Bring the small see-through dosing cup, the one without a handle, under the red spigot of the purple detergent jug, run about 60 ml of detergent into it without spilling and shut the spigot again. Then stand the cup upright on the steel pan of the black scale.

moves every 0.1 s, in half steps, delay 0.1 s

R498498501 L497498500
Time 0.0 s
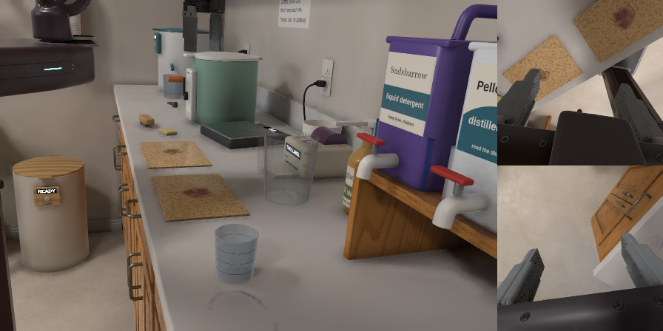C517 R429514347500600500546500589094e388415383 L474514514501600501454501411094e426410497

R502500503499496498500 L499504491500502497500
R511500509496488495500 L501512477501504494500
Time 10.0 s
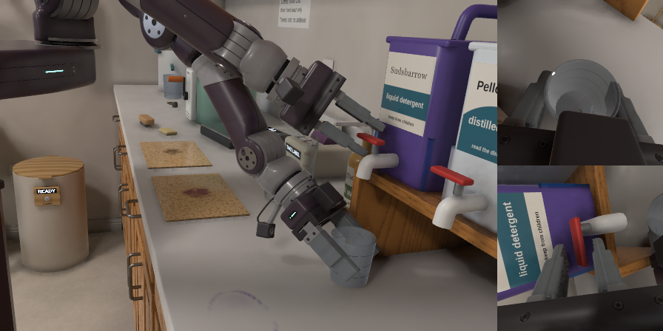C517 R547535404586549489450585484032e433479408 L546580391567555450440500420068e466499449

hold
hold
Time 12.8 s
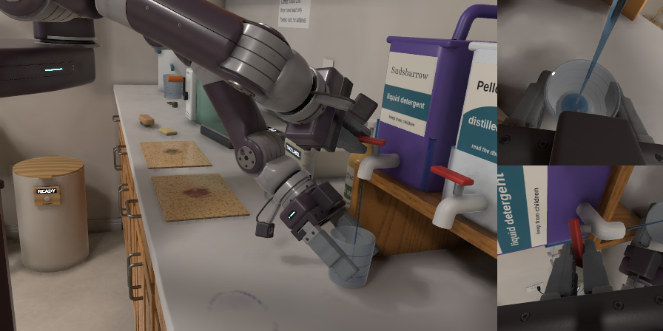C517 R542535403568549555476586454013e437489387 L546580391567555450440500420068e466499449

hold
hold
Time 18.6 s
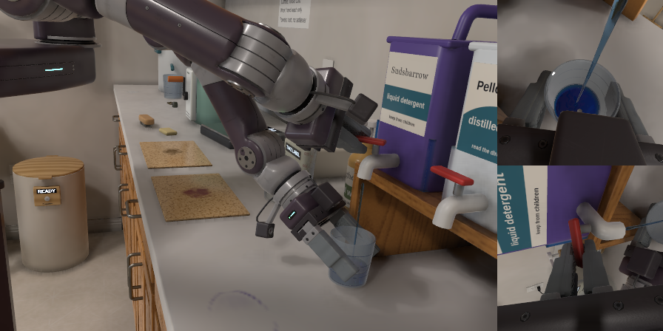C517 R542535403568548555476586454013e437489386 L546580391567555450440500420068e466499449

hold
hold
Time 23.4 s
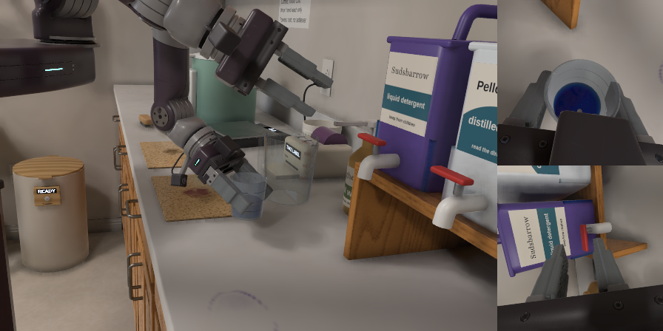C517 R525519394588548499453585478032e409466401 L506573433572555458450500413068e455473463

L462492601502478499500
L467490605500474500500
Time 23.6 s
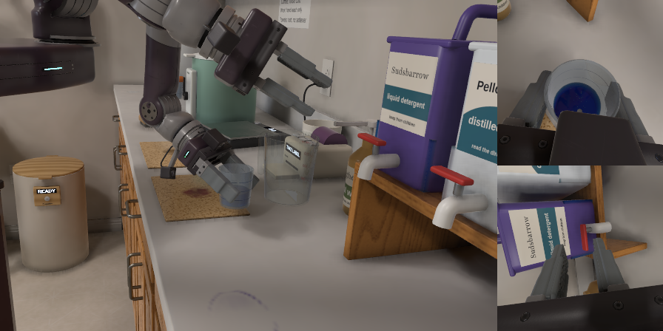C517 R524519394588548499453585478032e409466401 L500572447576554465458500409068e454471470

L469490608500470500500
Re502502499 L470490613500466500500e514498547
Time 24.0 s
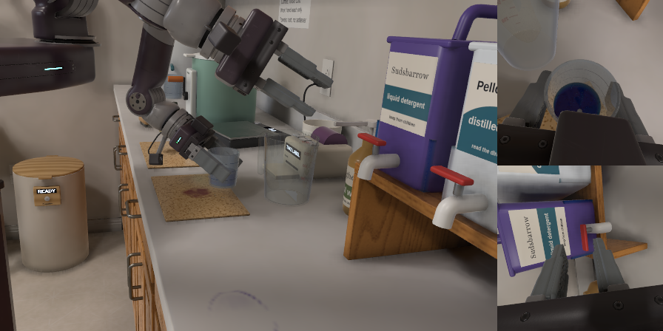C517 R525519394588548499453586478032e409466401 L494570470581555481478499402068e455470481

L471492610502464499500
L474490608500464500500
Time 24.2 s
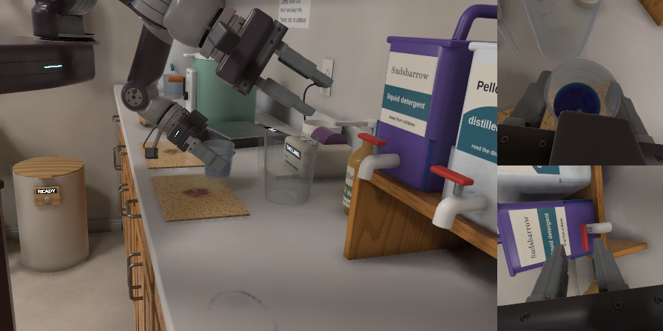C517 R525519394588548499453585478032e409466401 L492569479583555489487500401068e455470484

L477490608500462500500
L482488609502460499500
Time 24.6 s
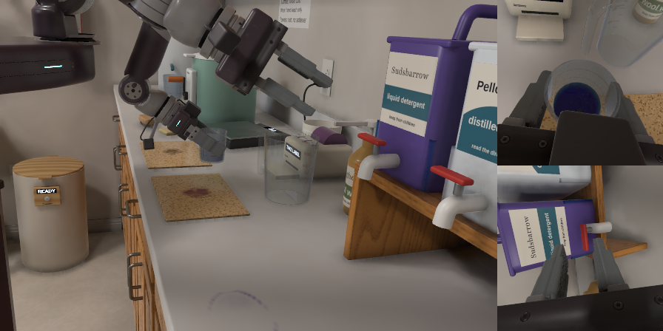C517 R525519394588548499453585478032e409466401 L488567505582555514517500401068e453468502

L493490613500462500500
L493488611500464500500
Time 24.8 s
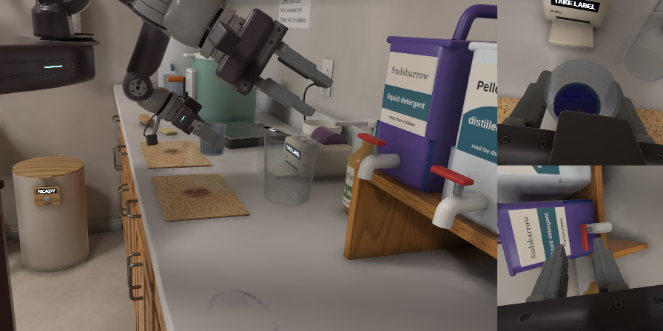C517 R525519394588548499453585478032e409466401 L487566517580554525530500405068e451467508

L493488613500466500500
L494488615502466499500
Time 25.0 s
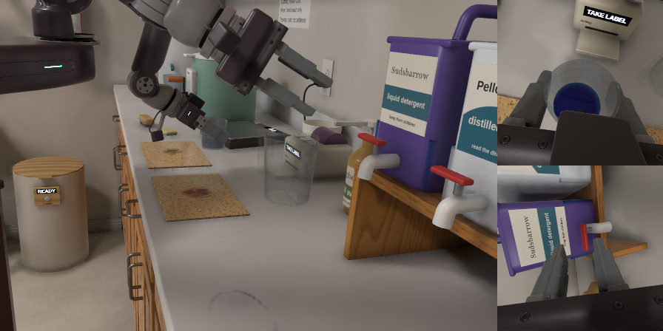C517 R525519394588548499453585478032e409466401 L487565526577555532539499408068e450466512

L493488613501468502500
L493488616501470502500
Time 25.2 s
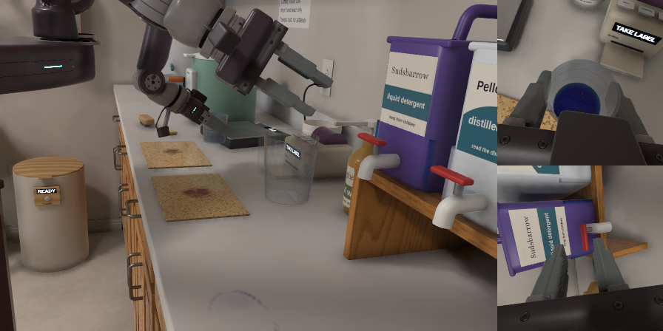C517 R525519394588548499453585478032e409466401 L487564541572554543552499415068e447464520

L493488616500470500500
L495488612500472500500
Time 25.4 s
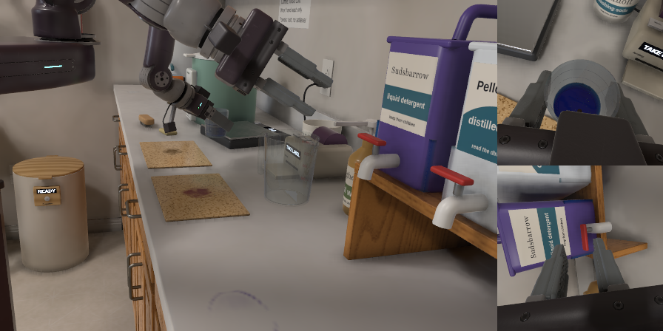C517 R525519394588548499453585478032e409466401 L486563554567555551561500420068e445463525

L499490612500476500500
L501494610500480500500
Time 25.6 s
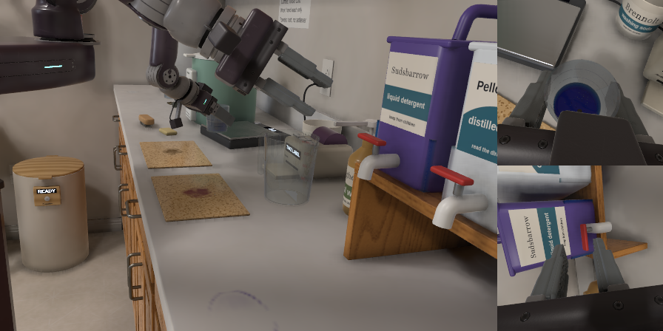C517 R525519394588548499453585478032e409466401 L486563565562554557568500426068e444463529

L504496608500482500500
L507498606500484500500
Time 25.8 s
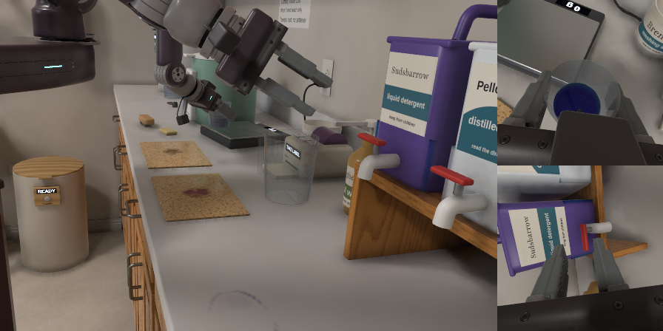C517 R525519394588548499453585478032e409466401 L487563577558554560572499431068e443464533

L509498605500484500500
L505498593501486502500
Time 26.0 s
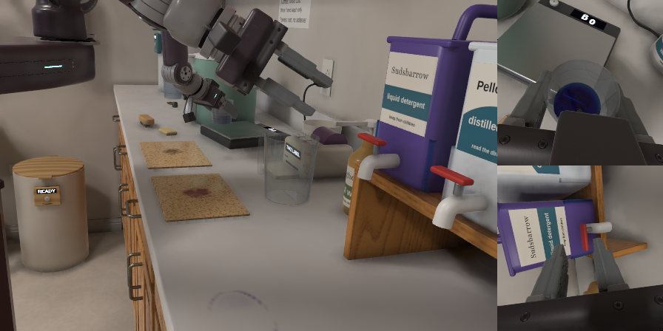C517 R525519394588548499453585478032e409466400 L488563586556554563575499434068e443465535

L504496578501490502500
L501496553500494500500
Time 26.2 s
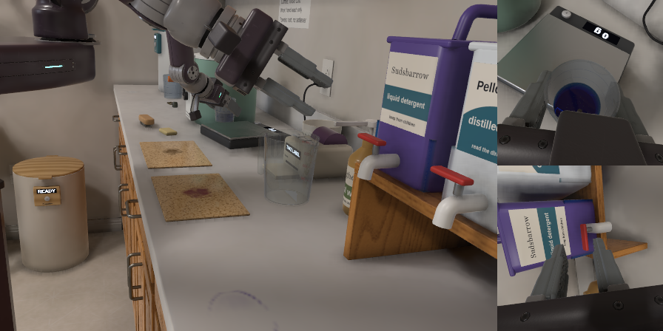C517 R525519394588548499453585478032e409466400 L489563596552554566578500438068e443467538

L499496533500494500500
L498496514
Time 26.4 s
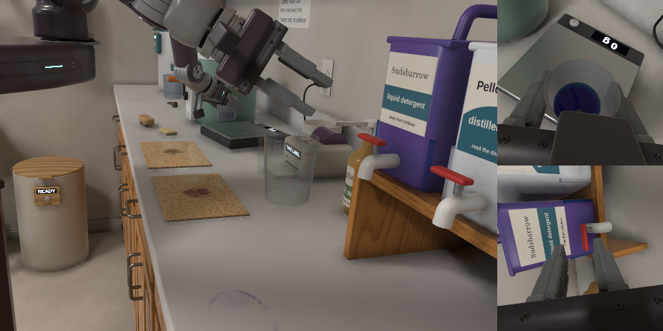C517 R525519394588548499453585478032e409466400 L490563603550555567580500440068e443469541

hold
hold
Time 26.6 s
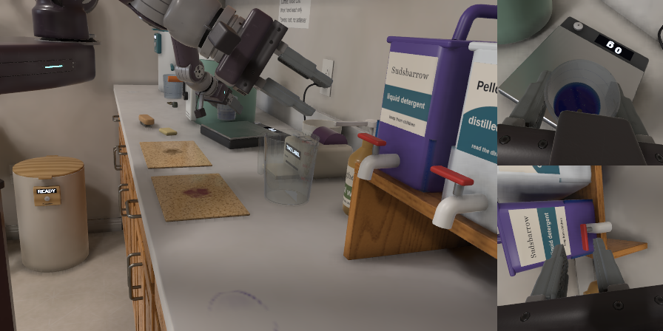C517 R525519394588548499453585478032e409466400 L490563604549555568581500441068e443469541

hold
L504502509
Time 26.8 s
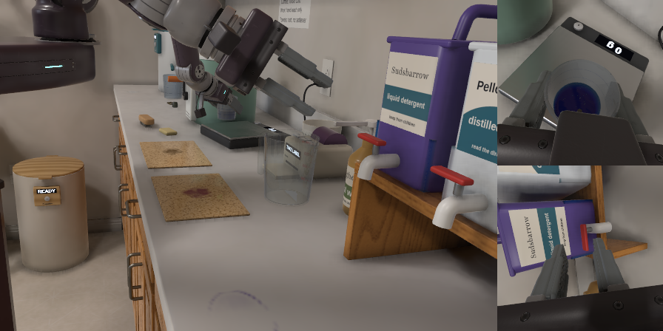C517 R525519394588548499453585478032e409466400 L490563604549555568581500441068e443469541

L511510519
L520520528499502498500e512530521
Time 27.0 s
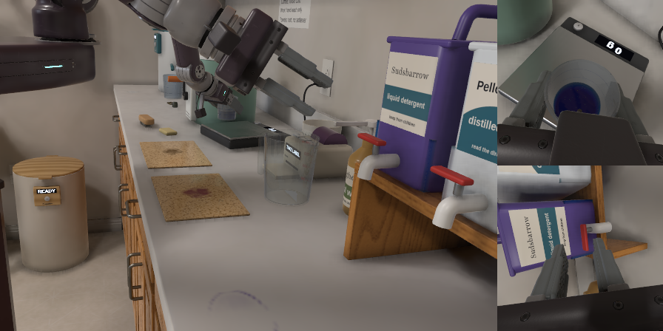C517 R525519394588548499453585478032e409466400 L491564606549554568581500441068e444471542

L525526534
L523526535
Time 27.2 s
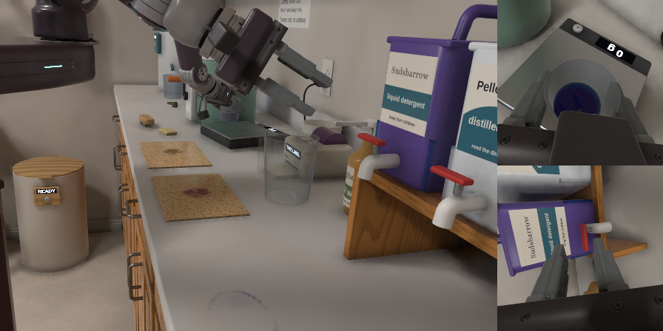C517 R525519394588548499453585478032e409466400 L493566608550555567581500441068e444473543

L517524527
L509522513
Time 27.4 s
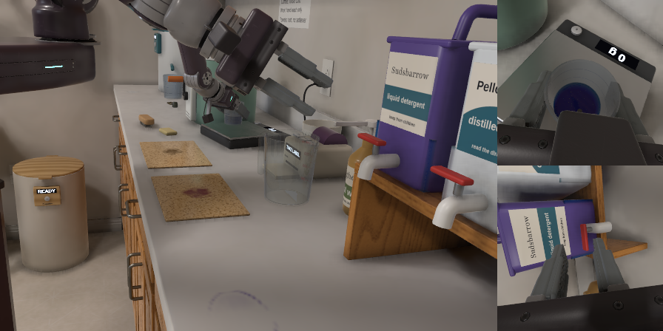C517 R525519394588548499453585478032e409466400 L496570613550555567580500440068e446479546

L501518502
L497512500
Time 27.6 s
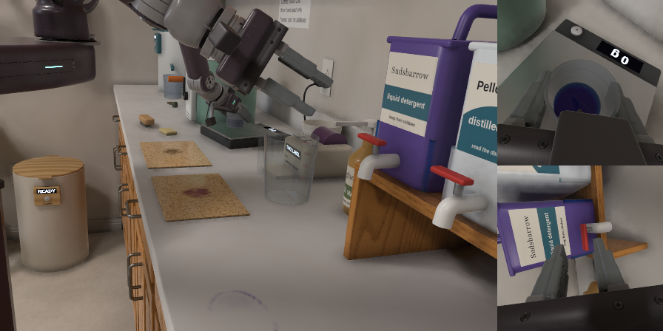C517 R525519394588548499453585478032e409466400 L497572614550555567580500440068e446481546

L496508498
hold
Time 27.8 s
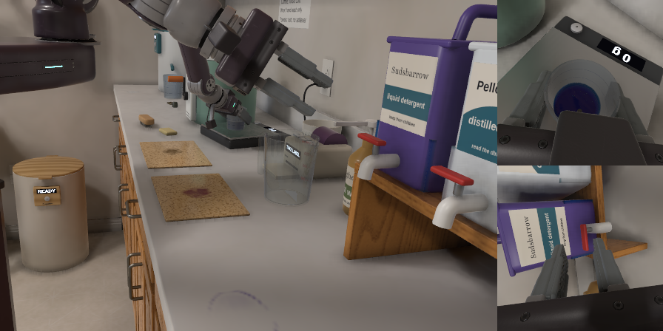C517 R525519394588548499453585478032e409466400 L498573614550554567580500440068e446483546

hold
L496504498500502500526
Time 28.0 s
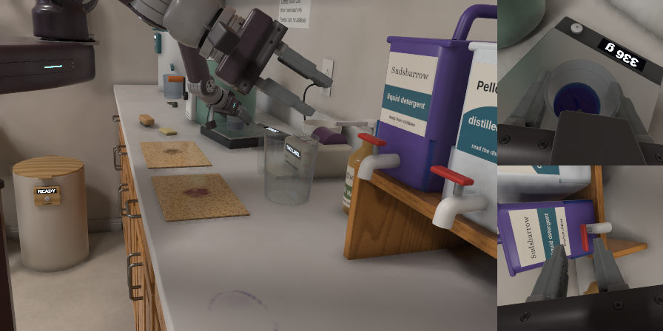C517 R525519394588548499453585478032e409466400 L497573614550554567580500440068e446483546

hold
hold
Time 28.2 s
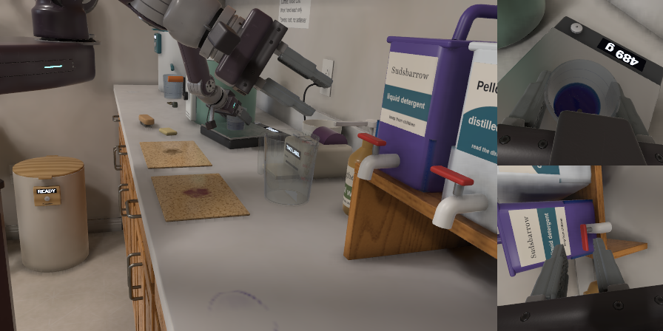C517 R525519394588548499453585478032e409466400 L497574614550554567580500440094e446483547

hold
L494492492
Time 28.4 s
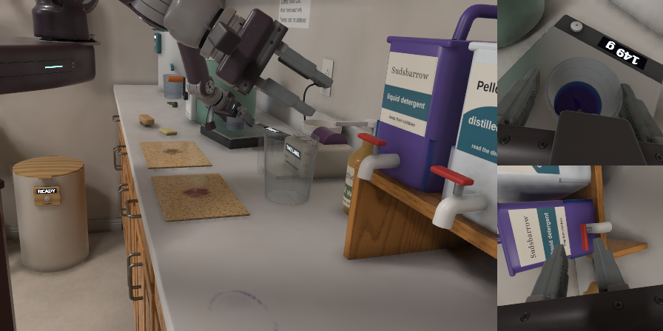C517 R525519394588548499453585478032e409466400 L497574614551554567580500440094e446483547

L487486485
L477474472
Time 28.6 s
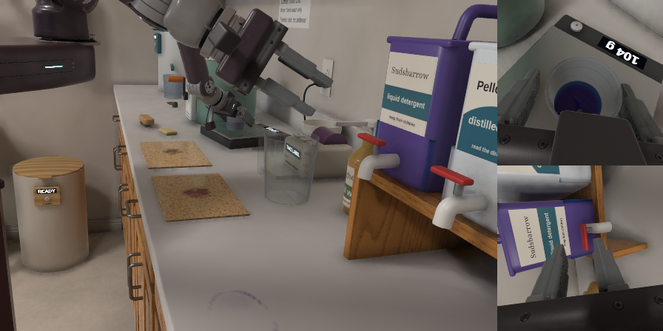C517 R525519394588548499453585478032e409466400 L497574613551554567580500440094e446482546

L467462457
L459450446
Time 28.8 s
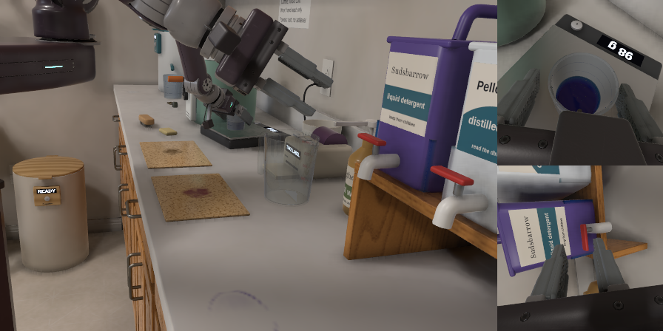C517 R525519394588548499453585478032e409466400 L495572611551554567580500440094e445479546

L454442439
L451434439
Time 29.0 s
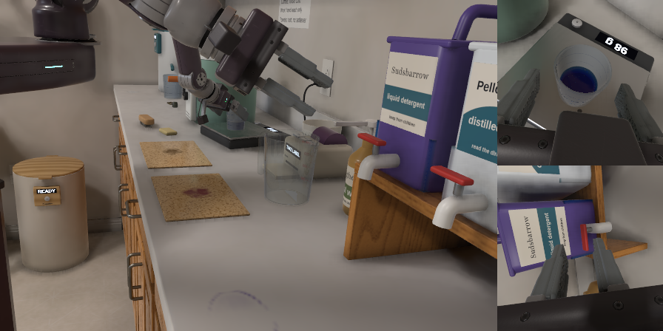C517 R525519394588548499453585478032e409466400 L490565604551554567580500440094e442468542

L454432442
L462440451
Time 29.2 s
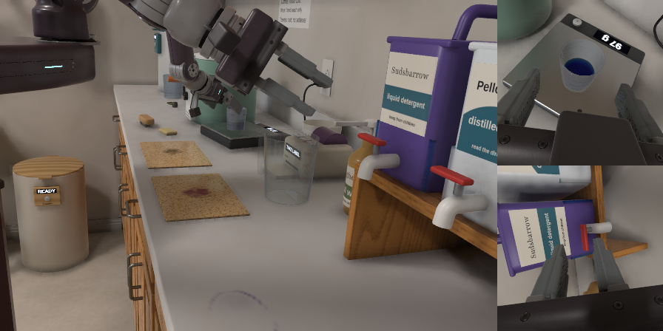C517 R525519394588548499453585478032e409466400 L484558597551554567580500440094e440460538

L473456465
L484474482
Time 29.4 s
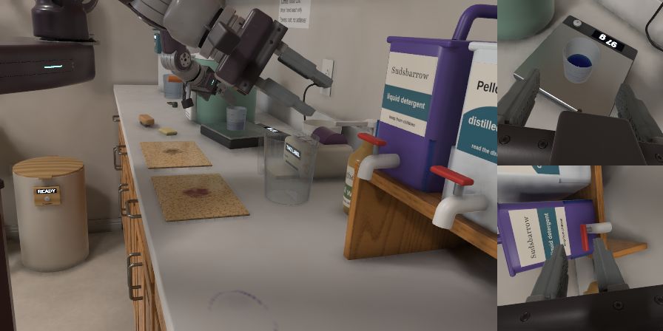C517 R525519394588548499453585478032e409466400 L481552592551554567580500440094e438454535

L493490493
L496496498
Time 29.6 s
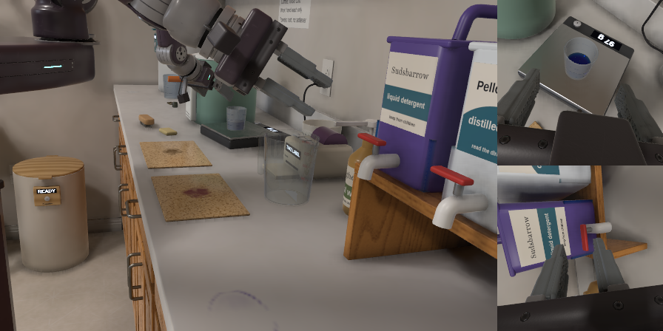C517 R525519394588548499453585478032e409466401 L480550591551554567580500440094e437453535

hold
hold
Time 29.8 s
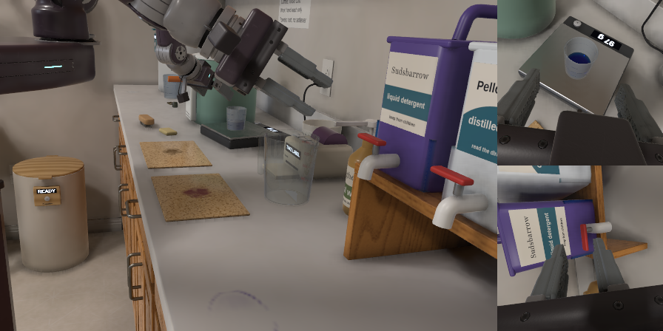C517 R525519394588548499453585478032e409466401 L480550591551554567580500440094e437453534

hold
hold
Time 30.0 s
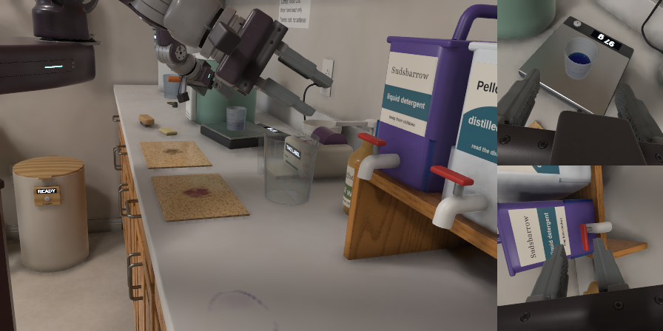C517 R525519394588548499453585478032e409466400 L480550591551554567580500440094e437453534

hold
hold
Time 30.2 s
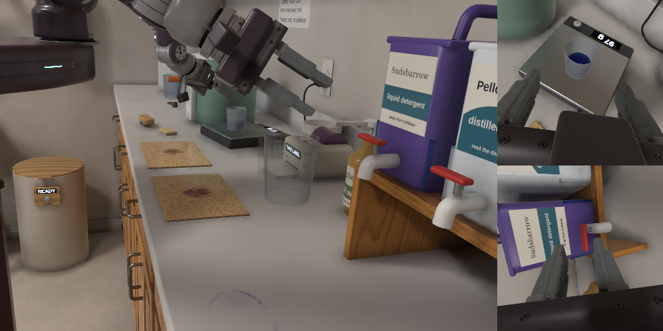C517 R525519394588548499453585478032e409466400 L480550591551554567580500440094e437453534

hold
hold
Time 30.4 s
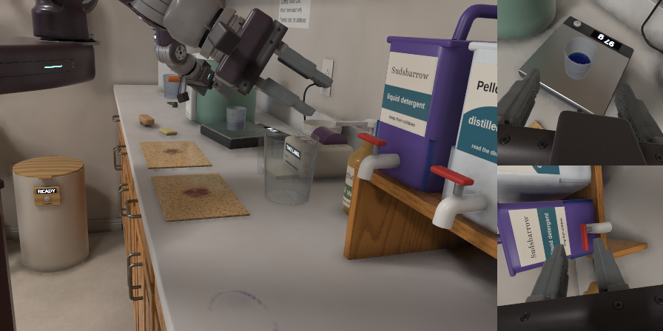C517 R525519394588548499453585478032e409466400 L480550591551554567580500440094e437453534

hold
hold
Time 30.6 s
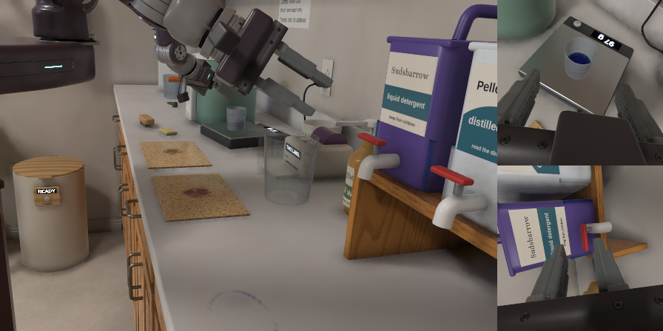C517 R525519394588548499453585478032e409466400 L480550591551554567580500440094e437453534

hold
hold
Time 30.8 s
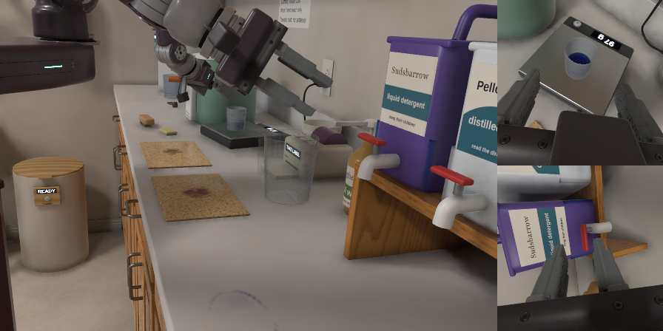C517 R525519394588548499453585478032e409466400 L480550591551554567580500440094e437453534

hold
hold
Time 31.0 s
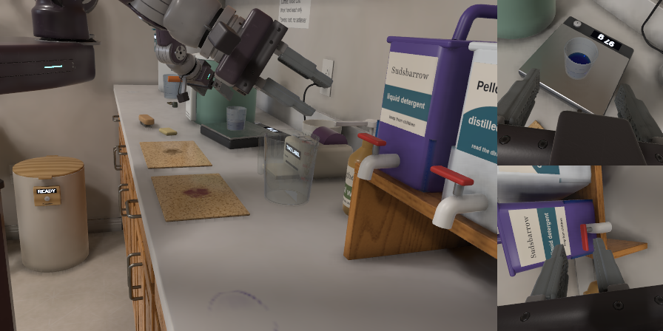C517 R525519394588548499453585478032e409466400 L480550591551554567580500440094e437453534

hold
hold
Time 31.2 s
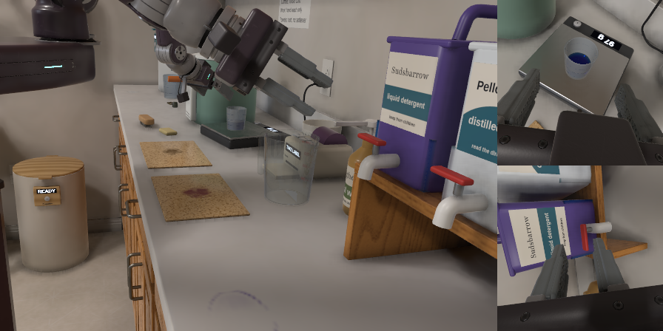C517 R525519394588548499453585478032e409466400 L480550591551554567580500440094e437453534

done
